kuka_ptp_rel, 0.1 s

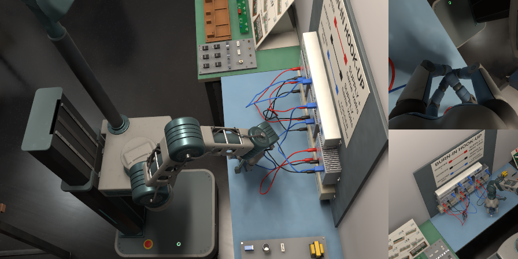R joints 64 -77 28 106 -29 59 -68, 416 21 64, -31 18 -93, -21 94 25, 0, tips 0 -17 155, 6 0 150, 0 -10 137, -21 0 156. Torso joints 528. Base. Camera 469 -579 1377, -15 48 -87, 99 3 -16

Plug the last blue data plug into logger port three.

PTP_REL {A1 0.25, A2 -0.08, A3 -3.00, A4 1.45, A5 -1.79, A6 0.81, A7 3.47}
